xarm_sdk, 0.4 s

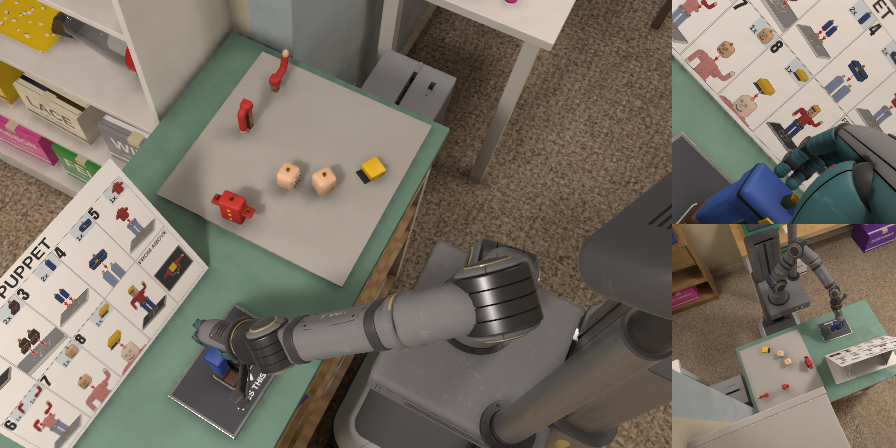R 405 272 119, 1 -1 -100, 100 -7 1, 47, tips 12 10 105, 18 69 106, 3 69 105. Base. Camera 124 475 1198, 18 -41 -89, -88 -47 3
arm.set_servo_cartesian([404.9, 271.8, 119.4, 179.3, 0.5, 86.3])
arm.set_gripper_position(497)
arm.move_thumb(12.3, 9.6, 104.6)
arm.move_index(18.2, 69.5, 105.7)
arm.move_middle(3.4, 69.2, 105.1)
base.move(0.0, 0.0, 0.0)

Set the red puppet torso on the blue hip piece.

arm.set_servo_cartesian([404.4, 272.0, 131.0, 179.4, 0.5, 86.3])
arm.set_gripper_position(547)
arm.move_thumb(12.4, 7.0, 104.5)
arm.move_index(18.1, 71.9, 105.6)
arm.move_middle(3.5, 71.6, 105.1)
base.move(0.2, 0.0, 0.0)
